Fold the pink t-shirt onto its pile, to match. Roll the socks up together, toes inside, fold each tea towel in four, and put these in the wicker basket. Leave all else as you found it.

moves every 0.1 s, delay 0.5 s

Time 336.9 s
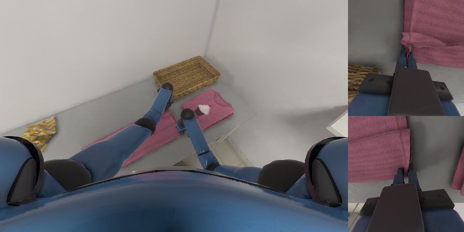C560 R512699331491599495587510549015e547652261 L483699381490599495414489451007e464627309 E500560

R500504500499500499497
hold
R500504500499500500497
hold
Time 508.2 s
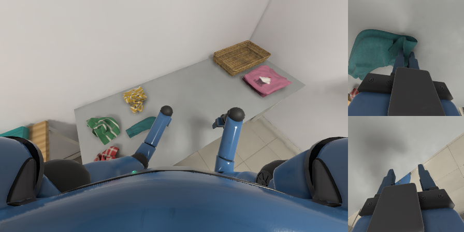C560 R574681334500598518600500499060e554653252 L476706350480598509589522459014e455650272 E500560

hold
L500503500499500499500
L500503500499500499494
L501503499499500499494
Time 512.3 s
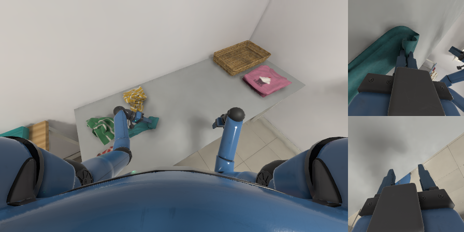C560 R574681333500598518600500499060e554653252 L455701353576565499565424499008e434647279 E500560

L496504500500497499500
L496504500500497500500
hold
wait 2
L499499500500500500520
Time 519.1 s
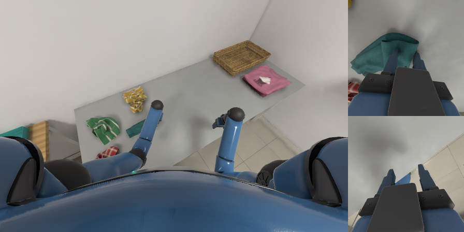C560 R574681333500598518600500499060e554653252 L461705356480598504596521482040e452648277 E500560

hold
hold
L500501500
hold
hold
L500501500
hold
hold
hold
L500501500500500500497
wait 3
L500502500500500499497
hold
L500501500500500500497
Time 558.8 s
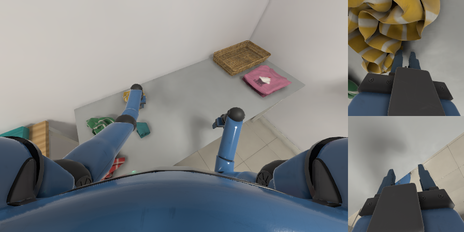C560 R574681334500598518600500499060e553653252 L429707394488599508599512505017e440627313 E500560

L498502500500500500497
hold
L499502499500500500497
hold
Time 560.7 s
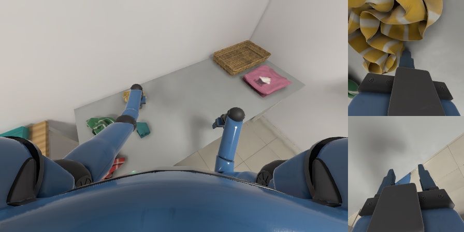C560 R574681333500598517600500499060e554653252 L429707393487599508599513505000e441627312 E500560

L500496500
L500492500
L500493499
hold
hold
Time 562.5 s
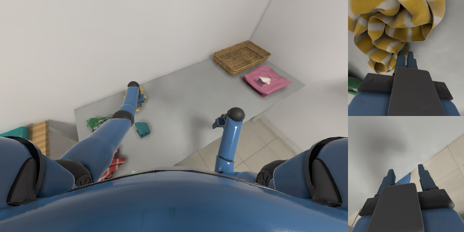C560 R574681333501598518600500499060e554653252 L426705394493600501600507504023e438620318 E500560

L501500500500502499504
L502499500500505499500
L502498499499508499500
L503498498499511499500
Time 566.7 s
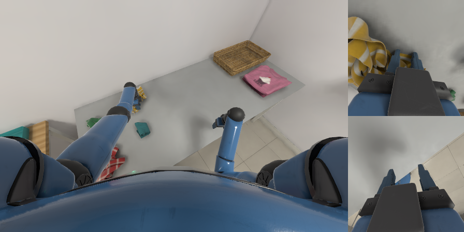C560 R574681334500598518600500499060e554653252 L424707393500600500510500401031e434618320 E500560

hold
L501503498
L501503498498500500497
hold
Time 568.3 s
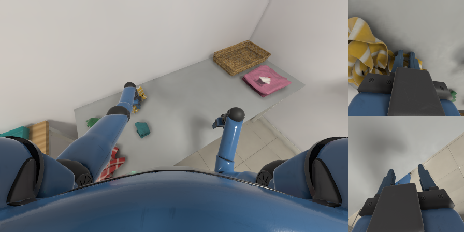C560 R574681334500598518600500499060e554653252 L424707393500600500510500401014e435618320 E500560

L501503497499500499497
hold
hold
hold
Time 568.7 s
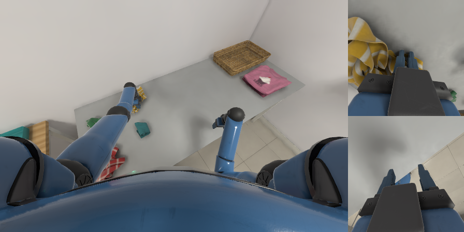C560 R574681334500598518600500499060e554653252 L424707393500600501510501401007e434618319 E500560

hold
hold
hold
hold
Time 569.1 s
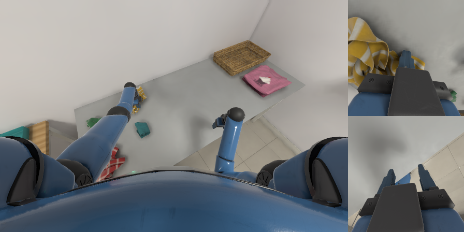C560 R574681334500598518600500499060e554653252 L424707393500600500510500400000e434618319 E500560

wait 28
L500501498
L500499497
L500498498
hold
hold
hold
L501496500500500500540
L502492500500500500540
L503487500500500500540
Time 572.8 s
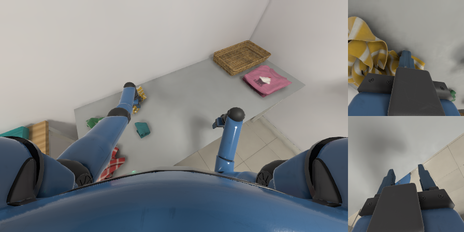C560 R574681333501598518600500499060e554653252 L424706392500600500510500400000e435620318 E500560

L503481500500500500540
L502476500500500500540
L501473500500500500529
L499471501501500501500
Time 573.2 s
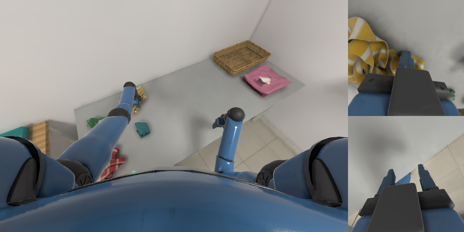C560 R574681333501598518600500499060e554653252 L425704392500600500510500401000e435621317 E500560

L495473501502500501500
L487477501504500501500
L480483500505500501500
L477493500505500501500
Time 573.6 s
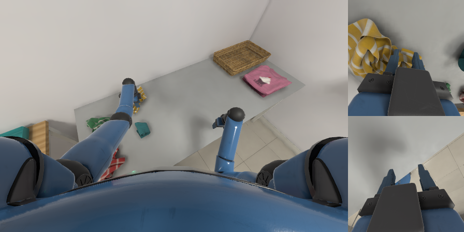C560 R574681333500598518600500499060e554653252 L426695392500600500510500401049e436625314 E500560

L479504500504500501500
L487516499
L496524499501500500500
R500500500 L500525500
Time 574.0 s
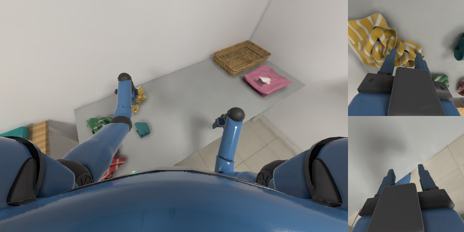C560 R574681333500598518600500499060e554653252 L419684393498600507510507401050e434628310 E500560

L500521500
L500515500
L500510500
hold
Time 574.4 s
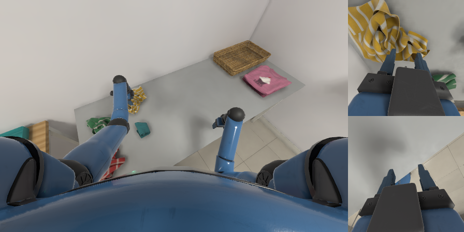C560 R574681333501598518600500499060e554653252 L415690393498600510510510401050e432629309 E500560

hold
hold
hold
L500500500500500500460
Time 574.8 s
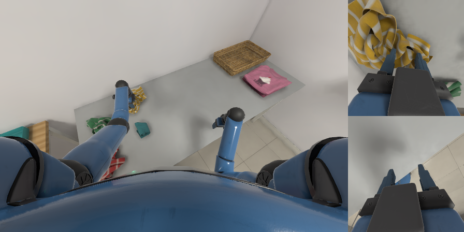C560 R574681333501598518600500499060e554653252 L415698393498599510510510401050e432628309 E500560

L500500500500500500460
L500500500500500500460
hold
L500499499500500500462
hold
L500500500
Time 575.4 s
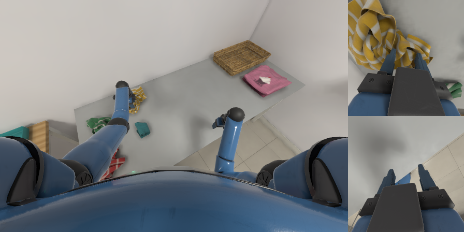C560 R574681333500598518600500499060e554653252 L415698393498599510510510401045e432628309 E500560

hold
hold
hold
L500493500501499500500
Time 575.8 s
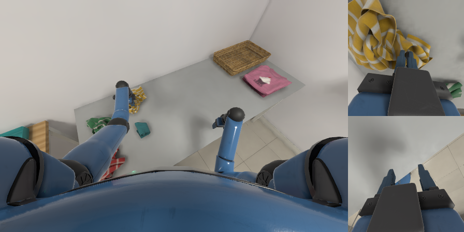C560 R574681333500598518600500499060e554653252 L415698393498599510510510401002e432629309 E500560

L500486500503498500500
L501476501506497500500
L503467502508496500500
L505459502509495500500
L506453503510494500500
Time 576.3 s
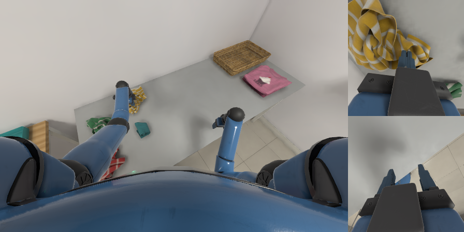C560 R574681333501598518600500499060e554653252 L415697393498599511511511401002e432629309 E500560

L508451504511492499500
L509451505511491498500
L511454506510490495500
L513456507510489493500
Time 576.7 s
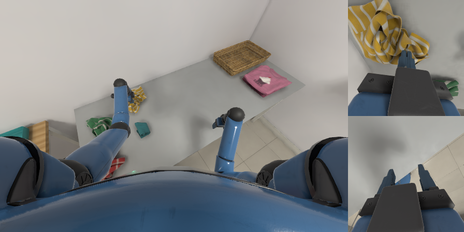C560 R574681333501598518600500499060e554653252 L416683394497598522516522404002e433634303 E500560

L516457508509489492500
L518459509509489491500
L520459510509488491500
L522460510509488491500
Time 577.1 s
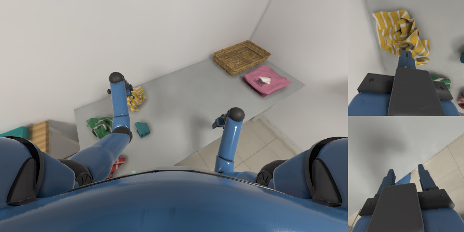C560 R574681333500598518600500499060e554653252 L419664395496593535528535411002e435636300 E500560

L522460511509488491500
L523461511509489491500
L524461510510489492500
L525461510510488491500
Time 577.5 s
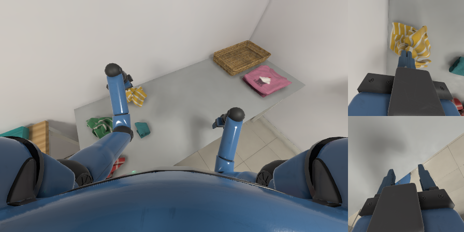C560 R574681333501598518600500499060e554653252 L426646399500588548547542423002e437634303 E500560

L525461510509489490500
L526460509508490489500
L528461508507491487500
L530462507507492487500
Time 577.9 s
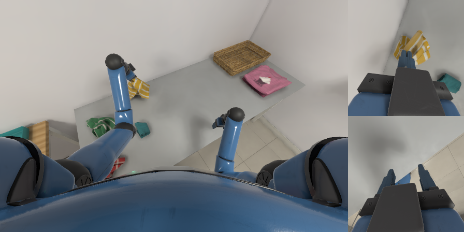C560 R574681333501598518600500499060e554653252 L436629404502580560566544439002e441631307 E500560

L531462507508492487500
L533463506508492487500
L534463505507492487500
L535464504507492487500
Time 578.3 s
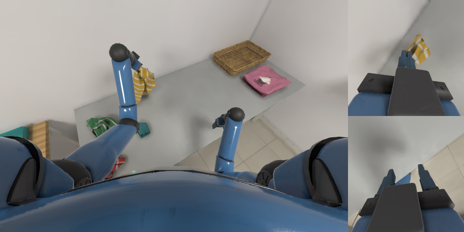C560 R574681333501598518600500499060e554653252 L448611408503572570581539457002e446627312 E500560

L536464504508492487500
L536465504508492487500
L533469503506493488500
L528475502505495491500
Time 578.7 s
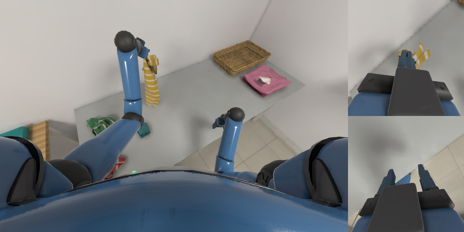C560 R574681333501598518600500499060e554653252 L462595410507562578592525471002e453621317 E500560

L520482502504496493500
L513488501503497495500
L506494500
L501498500
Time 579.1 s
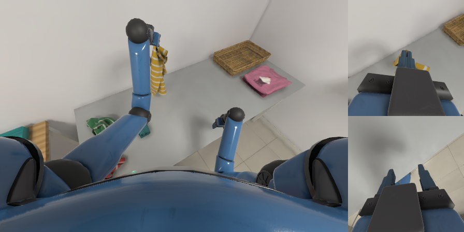C560 R574681333501598518600500499060e554653252 L479578412509551585599507486002e463615320 E500560

hold
hold
hold
hold
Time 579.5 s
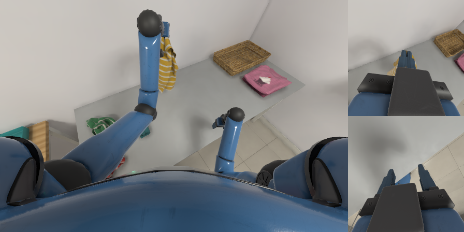C560 R574681333500598518600500499060e554653252 L485573413508547588600500490002e467612320 E500560

hold
hold
hold
hold
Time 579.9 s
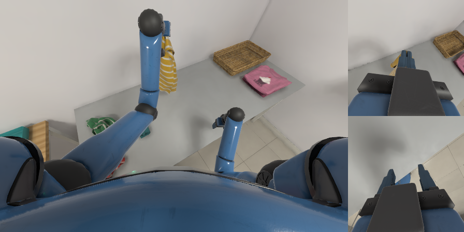C560 R574681333500598518600500499060e554653252 L486573413508547588600500490002e468612320 E500560

hold
hold
hold
hold
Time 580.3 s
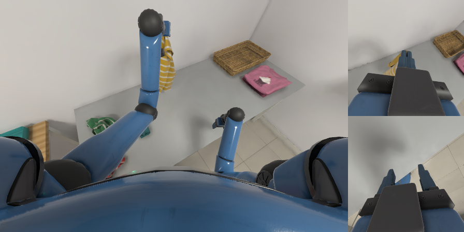C560 R574681333500598518600500499060e554653252 L486573413508547588600500490002e468612320 E500560

hold
hold
hold
hold
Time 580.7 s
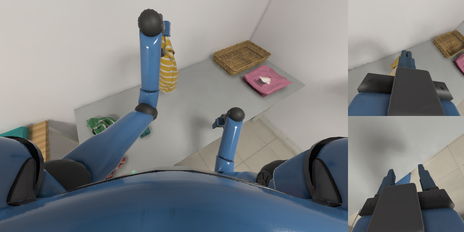C560 R574681333500598518600500499060e554653252 L486573413508547588600500490002e467612320 E500560

hold
hold
B500499500
B500496502
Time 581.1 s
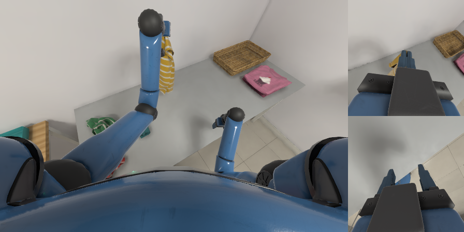C560 R574681333500598518600500499060e554653252 L486573413508547588600500490002e468612320 E500560

B500491504
B500485507
B500480510
B499475512
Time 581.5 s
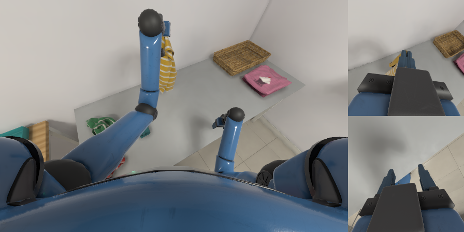C560 R574681333500598518600500499060e554653252 L486573413508547588600500490002e468612320 E500560

B499470514
B500466516
B500462519
B500458521
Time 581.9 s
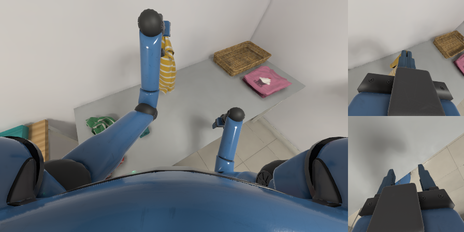C560 R574681333501598518600499499060e554653252 L486573413509547588600500490002e468612320 E500560

B500454522
B500450523
B499447525
B499445527
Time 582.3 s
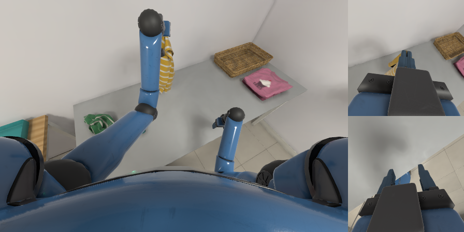C560 R574681334501598518600500499060e556653253 L486572413509547588600500490002e469612320 E500560

B500443528
B500441529
B500440529
B500439529
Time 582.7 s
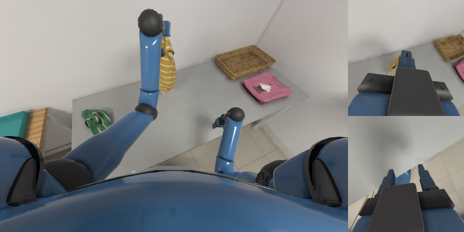C560 R574681333501598518600500499060e557653252 L486573413509547588600500490002e470612320 E500560

B500439529
B500440529
B500441529
B500441529
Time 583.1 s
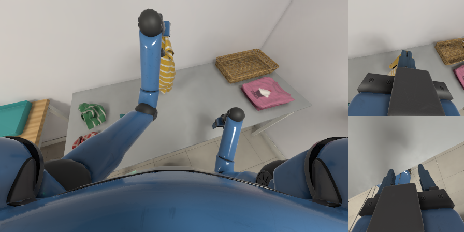C560 R574681334501598518600500499060e557653253 L486573413509547588600500490002e470612320 E500560

B500443528
B500445526
B500448525
B500451524
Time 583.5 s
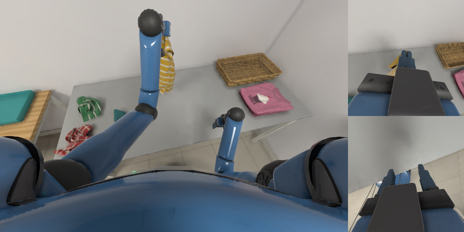C560 R574681334500598518600500499060e556653253 L485572413508547588600500490002e469612320 E500560

B500455522
B499458520
B499462518
B499466516
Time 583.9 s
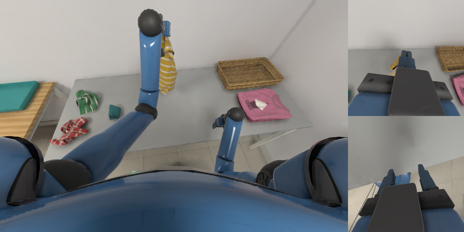C560 R574681333500598518600500499060e556653253 L485573413509547588600500490002e469612320 E500560

B500471514
B500476512
B500481509
B499486507
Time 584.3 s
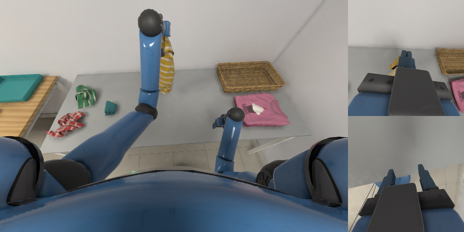C560 R574681333500598517600500499060e555653252 L485573413508547588600500490002e469612320 E500560

B500491504
hold
hold
hold
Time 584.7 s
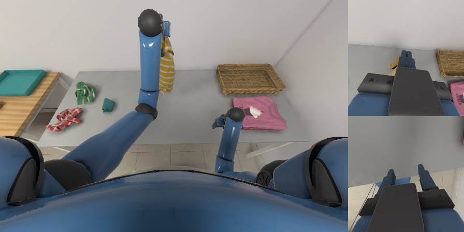C560 R574681333500598518600500499060e553653252 L485573413508547588600500490002e467612320 E500560

hold
hold
hold
hold
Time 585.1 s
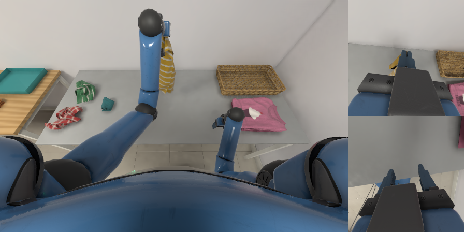C560 R574681333500598518600500499060e553653252 L485572413508547588600500490002e467612321 E500560

hold
E499490
E499467
E500442
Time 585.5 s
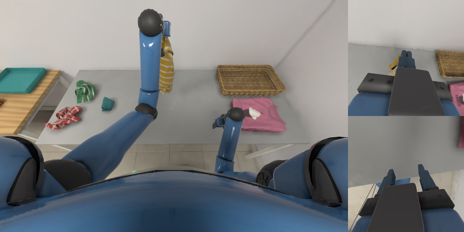C560 R574681333501598518600500499060e554653252 L486573413509547588600500490002e468612320 E500560

E500431
E500442
hold
hold
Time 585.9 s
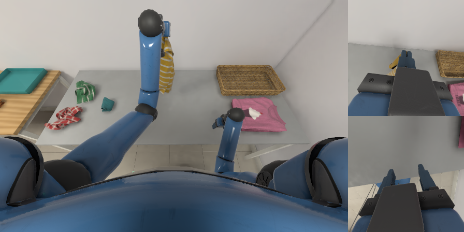C557 R574681333500598518600500499060e554654251 L485573412508547588600500491002e467613320 E500558

hold
hold
hold
hold
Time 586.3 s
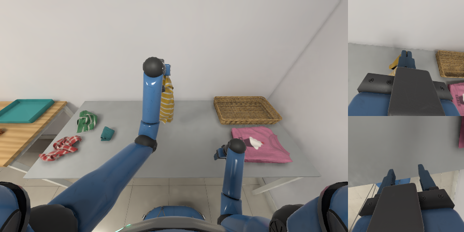C543 R574686330500598518600500499060e554658248 L485578409508547588600500491002e467617317 E500543

hold
hold
hold
hold
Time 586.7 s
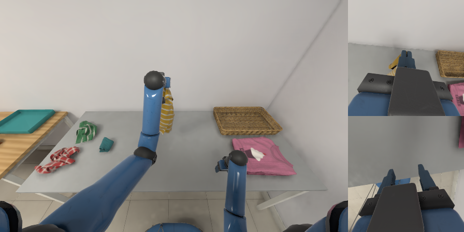C542 R574686330500598518600500499060e554659248 L485578409508547588600500491002e467618316 E500542

R499498502502499501490 L501497499
R497495504504497502500 L501494497501501500500
R495492506506495502500 L502489496502502499500
R494489508508494503500 L503486495503503499500
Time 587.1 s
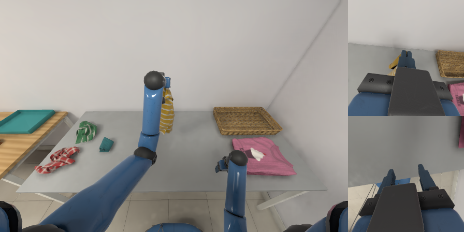C542 R574686330500598518600500499060e554659248 L485578409508547588600500491002e467618316 E500542

R492486511511493505500 L504483493504504499500
R490484513512491505500 L505480492504504499500
R490483513513490505500 L505479492504504499500
R490483513513491506500 L505479492504504499500
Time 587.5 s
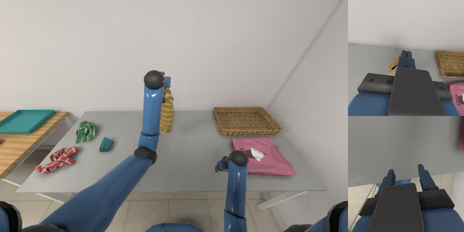C542 R573685331498598521600502502057e553659247 L485576408509546588599500490002e467617317 E500542

R490483513513491506500 L505479492504505499500
R490483513513490506500 L505479493504505499500
R489483513513490506500 L505479493504504499500
R490483513513491505500 L505480492504504499500
